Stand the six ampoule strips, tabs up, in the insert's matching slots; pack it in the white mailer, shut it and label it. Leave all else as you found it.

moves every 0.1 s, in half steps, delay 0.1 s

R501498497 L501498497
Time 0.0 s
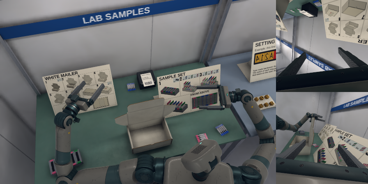C554 R580770430400507506506496600128e690818374 L429742438545507589414530541128e396802323

R501496497 L501496497
R501492497e498494501 L501490497e500492500
R503484497e498486501 L503482497e500482500
R503474497e500476500 L503472497e500474500
R503464497e500466500 L503464497e500466500
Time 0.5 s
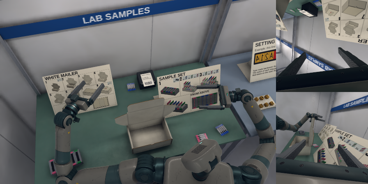C554 R580769430400507506506496600128e690816374 L429741438545507589414530541128e396800323

R501456497e498456501 L501454497e500456500
R501446497e498448501 L501446497e500446500
R501440497e499442503 L501438497e499440503
R501432497e499438504 L503432497e498436505
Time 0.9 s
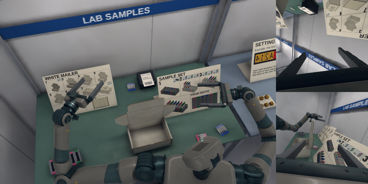C554 R580761430400507506506496600128e690807375 L429733438545507589414530541128e396792323

R502430499e500438506 L503430497e498436507
R504436499e499442504 L503434497e498440505
R503442497e499446503 L501440497e499444503
R503446497e498448501 L501442497e498446501
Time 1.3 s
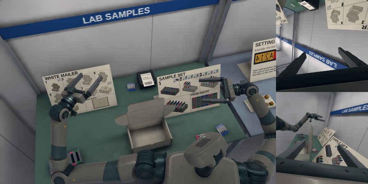C554 R580750430400507506506496600128e690797375 L429722438545507589414530541128e395782324

R501448497e498450501 L503446497e500446500
R501446497e498450501 L503446497e500446500
R501448497e498450501 L503448497e500448500
R501448497e498450501 L501446497e500448500
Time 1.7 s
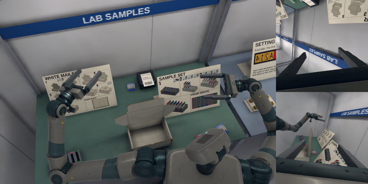C554 R580742430400507506506496600128e690788375 L429713438545507589414530541128e395773324

R503446497e498448501 L501444497e501446502
R503442497e498444501 L501440497e499444503
R503442497e500444500 L503442497e500442500
R501442497e499444503 L503440497e500442500
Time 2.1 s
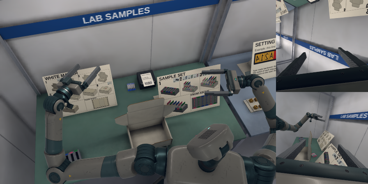C554 R580733430400507506506496600128e690779375 L429704438545507589414530541128e395764324

R501444497e498446501 L503444497e500444500
R501442497e499444503 L503440497e500442500
R503444497e498446501 L501444497e500444500
R503442497e498446501 L503442497e498442501
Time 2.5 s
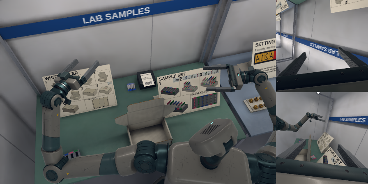C554 R580723430400507506506496600128e690770375 L429695438545507589414530541128e395754324

R503444497e498446501 L503444497e500446500
R501442497e498444501 L503442497e501444502
R501442497e498444501 L503442497e500442500
R501442497e498444501 L501440497e500442500
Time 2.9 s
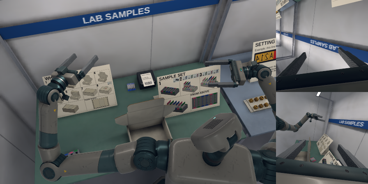C554 R580714430400507506506496600128e690760375 L429686438545507589414530541128e395745324

R503440497e498444501 L501438497e498440501
R503442497e500444500 L503440497e499442503
R503444497e500446500 L503442497e500444500
R503444497e500446500 L503444497e500444500
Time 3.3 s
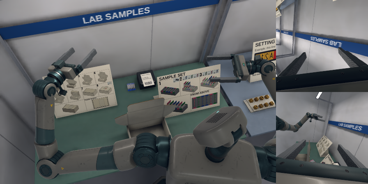C554 R580704430400507506506496600128e690751375 L429676438545507589414530541128e395735324

R503442497e499446503 L503440497e498442501
R501446497e499448503 L502444495e500446500
R501446497e498448501 L503446497e501448502
R501446497e498448501 L501444497e501446502
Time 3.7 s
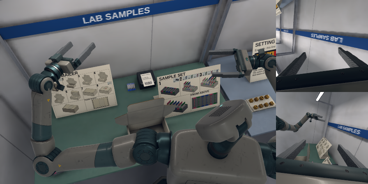C554 R580695430400507506506496600128e690742375 L429667438545507589414530541128e395726324

R503444497e498446501 L501444497e500444500
R503448497e499450498 L503446497e499446498
R503456497e499454496 L502454495e502452495
R503466497e499464496 L503464497e501462497
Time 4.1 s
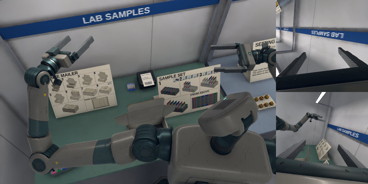C554 R580686430400507506506496600128e690733375 L429658438545507589414530541128e396718324

R503476497e497474499 L503474497e501474497
R501484497 L503484497
R501492497
hold
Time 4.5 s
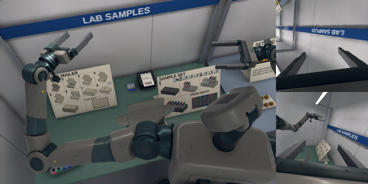C554 R580683430400507506506496600128e690730374 L429655438545507589414530541128e396714323

hold
hold
B501500500
B508500502
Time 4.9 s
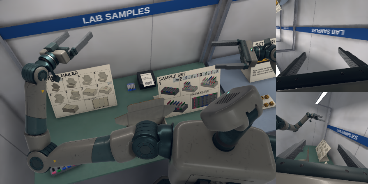C554 R580683430400507506506496600128e690730374 L429654438545507589414530541128e396714323

B521500506
B534501509
B544501511
B549501512
